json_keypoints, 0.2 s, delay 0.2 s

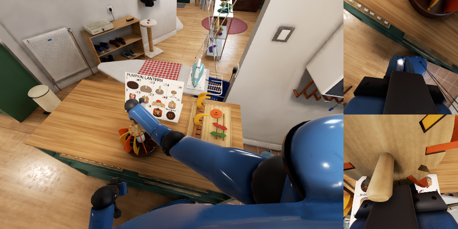R 663 8 971, 24 -9 -97, 36 93 0, 22. L 322 173 948, 37 -7 -93, -18 -98 0, 22. Base. Camera 100 -22 1740, 58 -18 -80, -30 -95 0
{"right": {"points": [634.8, 19.1, 1086.6, 655.9, -11.6, 970.7, 670.9, 27.2, 970.6]}, "left": {"points": [277.3, 180.9, 1059.6, 317.9, 152.6, 948.3, 325.2, 193.6, 948.3]}, "base": [0.0, 0.0, 0.000]}

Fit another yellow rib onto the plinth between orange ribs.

{"right": {"points": [636.2, 18.9, 1089.3, 657.4, -11.7, 973.3, 672.4, 27.2, 973.3]}, "left": {"points": [277.7, 180.9, 1059.7, 318.3, 152.5, 948.4, 325.6, 193.5, 948.4]}, "base": [0.0, -0.1, 0.000]}
